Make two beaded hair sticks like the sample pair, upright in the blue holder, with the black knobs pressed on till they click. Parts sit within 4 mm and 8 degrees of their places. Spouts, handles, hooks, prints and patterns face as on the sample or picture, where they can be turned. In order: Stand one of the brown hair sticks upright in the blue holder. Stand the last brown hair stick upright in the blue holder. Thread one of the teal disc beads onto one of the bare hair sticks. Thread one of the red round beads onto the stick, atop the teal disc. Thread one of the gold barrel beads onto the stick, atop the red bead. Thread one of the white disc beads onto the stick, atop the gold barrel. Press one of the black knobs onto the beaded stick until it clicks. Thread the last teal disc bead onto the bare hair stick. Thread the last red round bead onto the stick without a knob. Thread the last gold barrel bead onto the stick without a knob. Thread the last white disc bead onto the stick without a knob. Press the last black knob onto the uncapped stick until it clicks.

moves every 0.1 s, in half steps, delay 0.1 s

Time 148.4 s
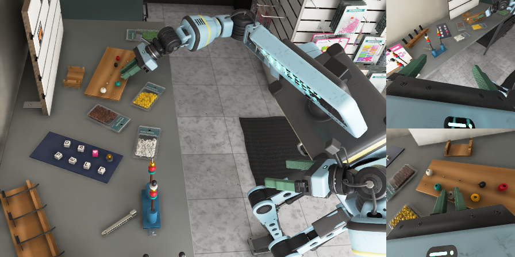C547 R460752550425560472465500594018e571718599 L569693400425550543562529573110e624719323

R522460432500492500500
R527462411500490500500e478492491
R530464402500488500500
R532464402500488500500
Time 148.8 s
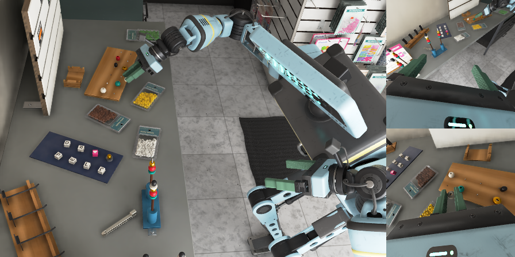C547 R465743533427560468460500591018e568717597 L569693400425550543562529573110e624719323

R532466402500488500500
R531464400500488500500
R531464400500488500500
R532466402500488500500e454486462
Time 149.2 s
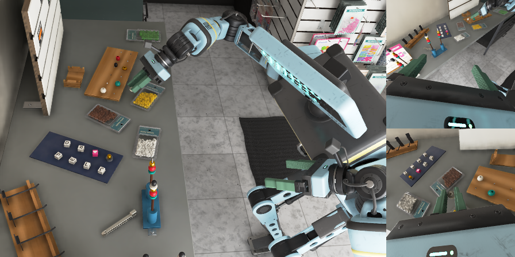C547 R472735511430560461452500588018e560716592 L569693400425550543562529573110e624719323

R532464402500488500500e451480455
R532464402500488500500e450480451
R532466402500488498500
R532466402500488500500
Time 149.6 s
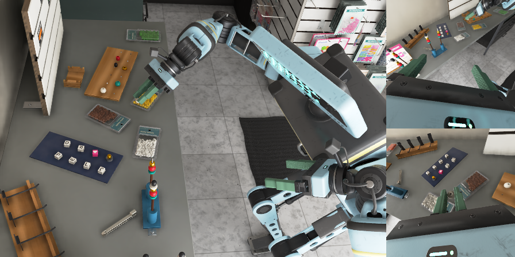C547 R479727490434560455444500583018e549713583 L569693400425550543562529573110e624719323

R531464400500488500500
R531464400500488500500
R531464400500488500500e459472431
R532464402500488500500e465466428
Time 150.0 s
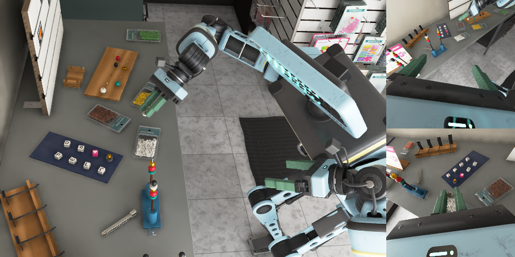C547 R486719468438560449437500577018e538709569 L569693400425550543562529573110e624719323

R532464402500488500500
R532464402500488500500
R532466402500488500500
R530468406500488500500
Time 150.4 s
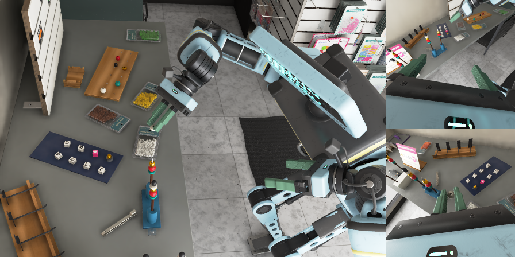C547 R493712446443561444430500571018e531703552 L569693400425550543562529573110e624719323

R526478417498490500500e490478433
R518490433498490500500
R508502460500492502500
R501510482500494500500
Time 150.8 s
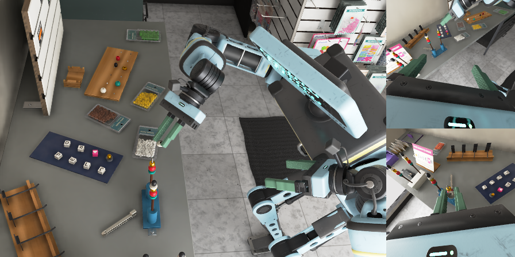C547 R498708429448560440425500566018e528698536 L569693400425550543562529573110e624719323

R499508494
hold
hold
R495502493
R487504484
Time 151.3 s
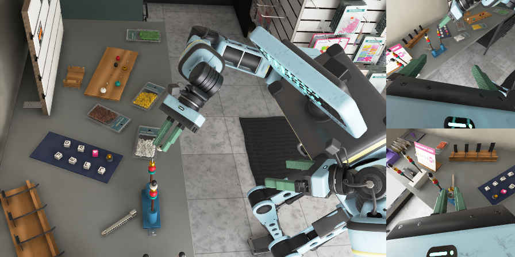C547 R497709427449560439423500564018e527699534 L569693400425550543562529573110e624719323

R485504478
R485502478
R487502482
R490502487
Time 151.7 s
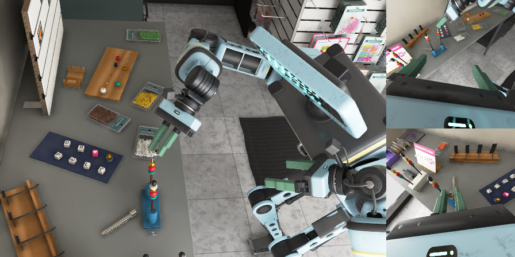C547 R494710423449561439423500564018e527699530 L569693400425550543562529573110e624719323

R493506493
R497508494
R499510496
R499510496
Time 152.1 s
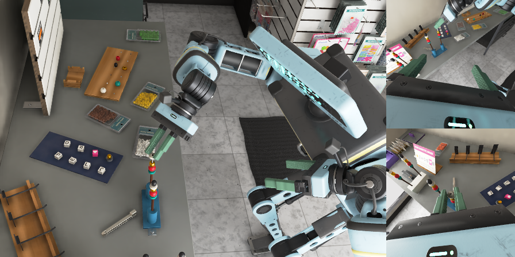C547 R493711421449561439423500564018e527700528 L569693400425550543562529573110e624719323

R500512498
R500512500
R500514500
R500514500
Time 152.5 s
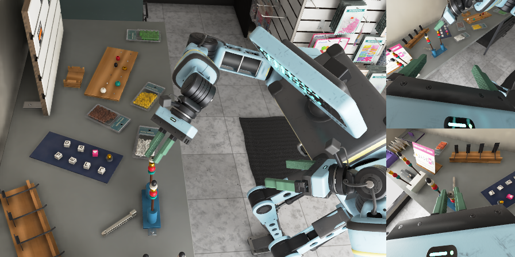C547 R493713421449560439423500564018e526702528 L569693400425550543562529573110e624719323

R500514500
R500510500
hold
hold
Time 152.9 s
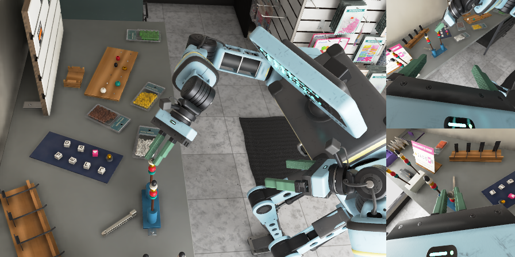C547 R493716421449560438423500564018e526703528 L569693400425550543562529573110e624719323

hold
R500506500502500500510
hold
R500504500
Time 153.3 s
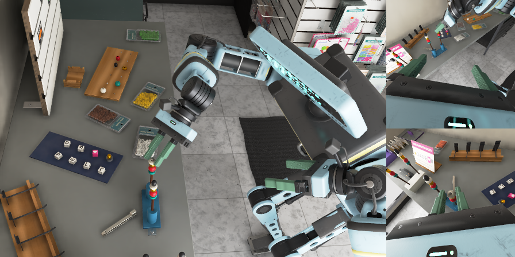C547 R493716421449560439423500564028e526703528 L569693400425550543562529573110e624719323

hold
R501494504
R505484505500502500500
R509472517
